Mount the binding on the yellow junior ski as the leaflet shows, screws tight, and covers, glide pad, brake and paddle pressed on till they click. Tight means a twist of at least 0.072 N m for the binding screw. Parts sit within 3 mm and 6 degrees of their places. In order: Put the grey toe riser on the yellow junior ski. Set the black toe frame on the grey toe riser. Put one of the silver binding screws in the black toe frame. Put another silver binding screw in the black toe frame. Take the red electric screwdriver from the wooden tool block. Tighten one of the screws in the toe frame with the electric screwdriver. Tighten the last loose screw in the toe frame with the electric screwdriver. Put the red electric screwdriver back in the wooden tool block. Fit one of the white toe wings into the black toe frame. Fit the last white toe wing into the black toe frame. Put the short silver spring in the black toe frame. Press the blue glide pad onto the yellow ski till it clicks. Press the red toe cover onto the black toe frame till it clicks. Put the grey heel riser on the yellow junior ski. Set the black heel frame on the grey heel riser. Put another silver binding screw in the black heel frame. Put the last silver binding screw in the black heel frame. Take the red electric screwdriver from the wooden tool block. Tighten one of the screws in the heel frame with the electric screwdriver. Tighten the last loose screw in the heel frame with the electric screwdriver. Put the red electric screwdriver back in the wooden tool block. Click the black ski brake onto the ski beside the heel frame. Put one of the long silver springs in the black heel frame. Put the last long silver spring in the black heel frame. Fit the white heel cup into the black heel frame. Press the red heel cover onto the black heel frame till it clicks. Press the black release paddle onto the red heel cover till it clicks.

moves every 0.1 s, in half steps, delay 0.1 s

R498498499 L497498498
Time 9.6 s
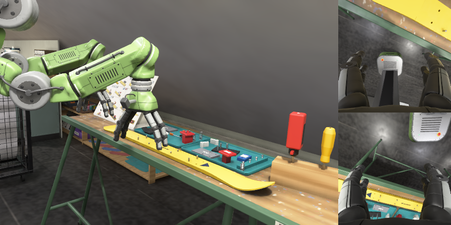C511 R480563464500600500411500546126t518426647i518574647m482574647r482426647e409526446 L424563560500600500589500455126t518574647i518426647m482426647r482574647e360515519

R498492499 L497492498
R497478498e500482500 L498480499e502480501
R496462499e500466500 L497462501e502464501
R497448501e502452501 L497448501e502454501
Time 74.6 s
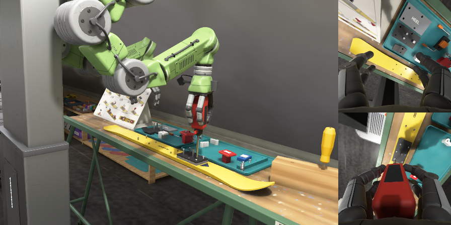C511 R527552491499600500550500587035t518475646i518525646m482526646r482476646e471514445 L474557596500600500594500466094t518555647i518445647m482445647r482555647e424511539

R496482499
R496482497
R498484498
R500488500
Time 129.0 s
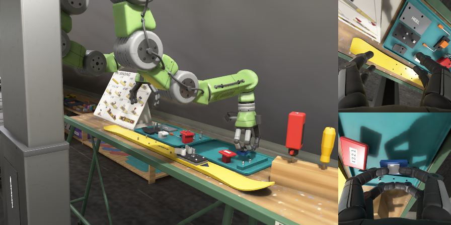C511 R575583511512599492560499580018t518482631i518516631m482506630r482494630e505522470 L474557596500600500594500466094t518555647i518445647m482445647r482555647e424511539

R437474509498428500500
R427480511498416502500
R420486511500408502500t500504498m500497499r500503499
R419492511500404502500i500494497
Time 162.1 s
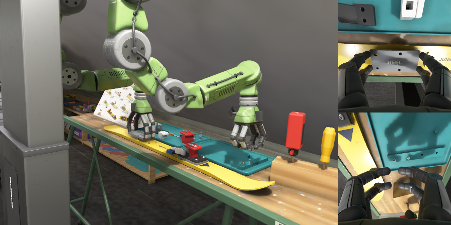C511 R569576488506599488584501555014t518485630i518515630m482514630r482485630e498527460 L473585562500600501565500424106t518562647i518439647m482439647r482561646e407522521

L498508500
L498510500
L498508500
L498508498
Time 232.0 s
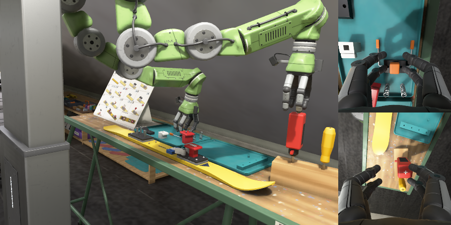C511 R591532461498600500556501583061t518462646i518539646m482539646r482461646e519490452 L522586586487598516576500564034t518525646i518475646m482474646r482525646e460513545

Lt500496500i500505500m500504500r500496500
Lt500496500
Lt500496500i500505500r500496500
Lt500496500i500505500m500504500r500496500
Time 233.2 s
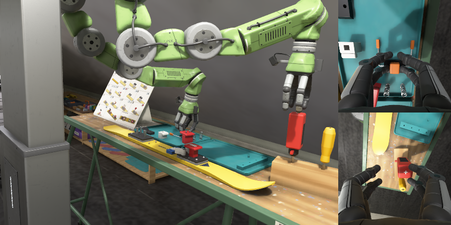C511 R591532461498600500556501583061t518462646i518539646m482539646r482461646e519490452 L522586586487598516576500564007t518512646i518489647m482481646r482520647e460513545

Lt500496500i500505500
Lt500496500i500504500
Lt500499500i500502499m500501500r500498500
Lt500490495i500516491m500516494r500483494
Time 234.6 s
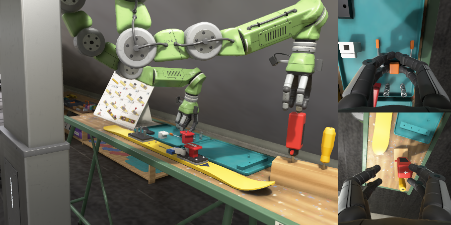C511 R591532461498600500556501583061t518462646i518539646m482539646r482461646e519490452 L522586586487598516576500564000t518507646i518495646m482481646r482518646e460513545

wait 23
Lt500498499i500503499
L498494500
L498488500
L496482501i500503498
L496480499
L494474497
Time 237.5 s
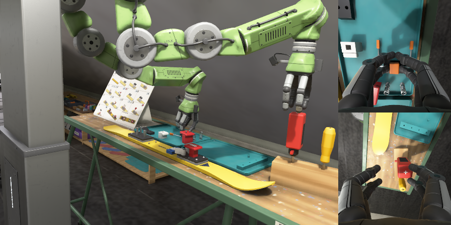C511 R591532461497600500556501583061t518462646i518539646m482539646r482461646e519490452 L521585586487598516576500564000t518508646i518495646m482481646r482518646e459513545

L489466492
L472458476
L453452459
L430458438
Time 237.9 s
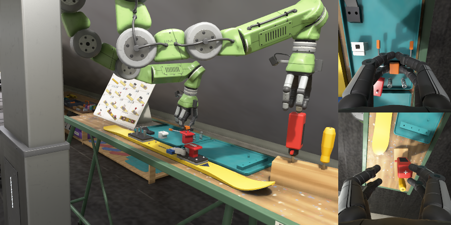C511 R592532461497600500556501583061t518462646i518539646m482539646r482461646e519490452 L519578584487598516576499564000t518507646i518494646m482481646r482518646e456514543

L415464421
L404478413
L403490410
L405502411499498504500
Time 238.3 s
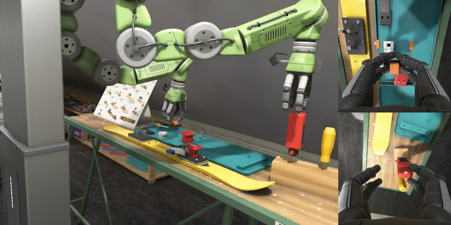C511 R591532461497600500556501583061t518462646i518539646m482539646r482461646e519490452 L503570569488598517577498564000t518507646i518494646m482481646r482518646e438519533

L410512416
L429526436i500504499
L455540459
L477544479
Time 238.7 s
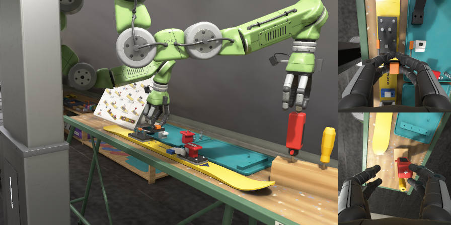C511 R591532461497600500556501583061t518462646i518539646m482539646r482461646e519490452 L486572552488598517576498565000t518507646i518494646m482481646r482518646e419523525

L491540494
L496526499
hold
hold
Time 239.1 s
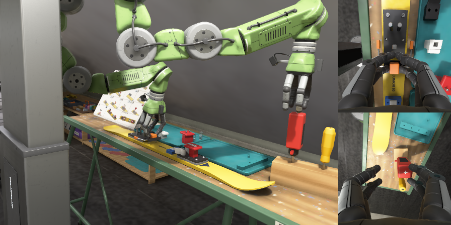C511 R592532461497600500556501583061t518462646i518539646m482539646r482461646e519490452 L483581549486598516576500565000t518508646i518495646m482481646r482518646e416526524

hold
hold
hold
hold
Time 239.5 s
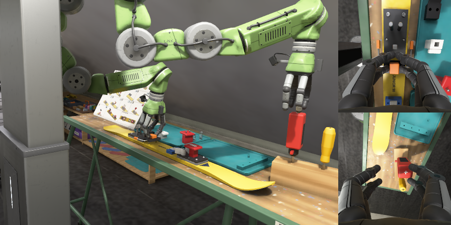C511 R591532461498600500556501583061t518462646i518539646m482539646r482461646e519490452 L483581549486598516576500565000t518508646i518495646m482481646r482518646e416526524

hold
hold
hold
L498500500
L498504500504500503500
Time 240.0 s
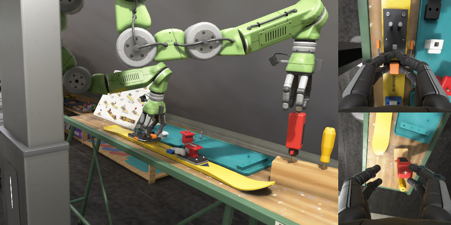C511 R591532461498600500556501583061t518462646i518539646m482539646r482461646e519490452 L483581549486598516576500565000t518508646i518495646m482481646r482518646e416526524

L500508500505500505500
L498508500
L498508500
L496508499
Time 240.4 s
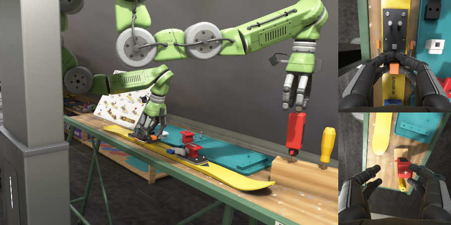C511 R591532461498600500556501583061t518462646i518539646m482539646r482461646e519490452 L484582549484597519576500565000t518508646i518495646m482481646r482518646e418526524

L498508500
hold
hold
hold
hold
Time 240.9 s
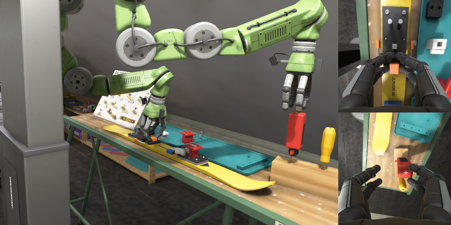C511 R591532461498600500556501583061t518462646i518539646m482539646r482461646e519490452 L484583549484597519576500565000t518508646i518495646m482481646r482518646e418527524

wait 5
L498504500
L498508500
L496512501
L496514501
L496518499
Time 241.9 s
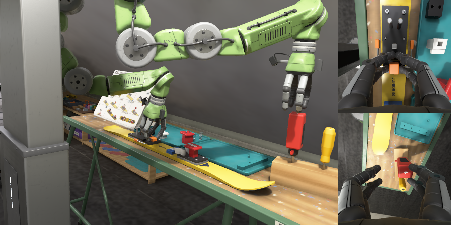C511 R591532461498600500556501583061t518462646i518539646m482539646r482461646e519490452 L484584549485597519576500565000t518508646i518495646m482481646r482517646e418527524

L496522499
L496526499
L496528499
L500500500500500500500
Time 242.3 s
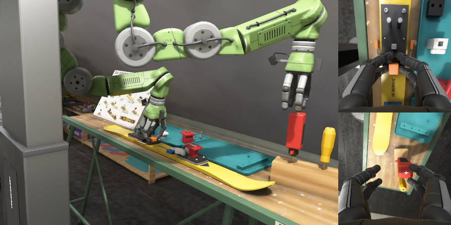C511 R591531461498600500556501583061t518462646i518539646m482539646r482461646e519490452 L484585549485597518576499565000t518508646i518495646m482480645r482517645e418527524

L498500500
hold
hold
L496502499502500500500
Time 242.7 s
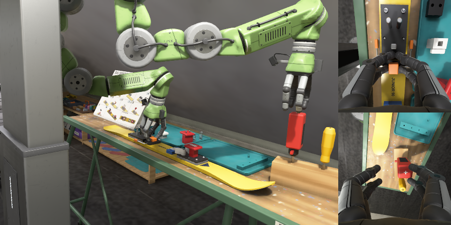C511 R591532461497600500556501583061t518462646i518539646m482539646r482461646e519490452 L484584549485597518576500565000t518508646i518495646m482480646r482516646e417527524

hold
hold
hold
hold
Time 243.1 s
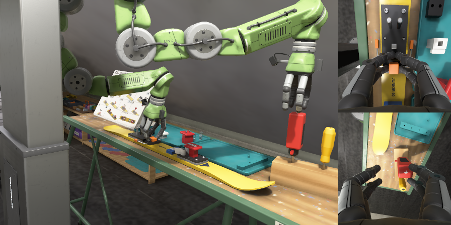C511 R591532461498600500556501583061t518462646i518539646m482539646r482461646e519490452 L484584549485597518576500565000t518508646i518495646m482480646r482517646e418527524

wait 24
L496502499502500500500t500499499i500502498r500498499
Lt500506500i500494500m500501500r500501500
L496500499t500514500i500484500m500497500r500506500
Lt500517501i500480501m500494501r500507501
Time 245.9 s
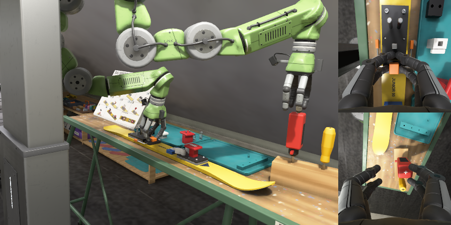C511 R591532461498600500556501583061t518462646i518539646m482539646r482461646e519490452 L484584549485597519576499565000t518509646i518494646m482481646r482518646e417527524

L498498502m500494501r500507501
L498496502m500494501r500507501
L496490501i500497500m500494501r500507501
L496482499m500495501r500506501
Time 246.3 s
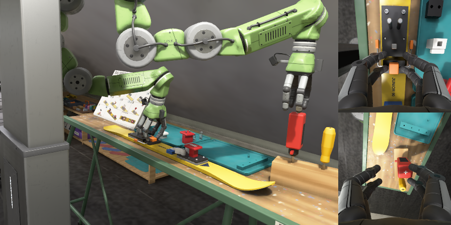C511 R591532461498600500556501583061t518462646i518539646m482539646r482461646e519490452 L484584549485597519576499565034t518525647i518475647m482477646r482523646e417527524

L498478500t500499500i500501500m500498500r500501500
L498480500m500501500r500499500
Lr500498500
Lm500502500
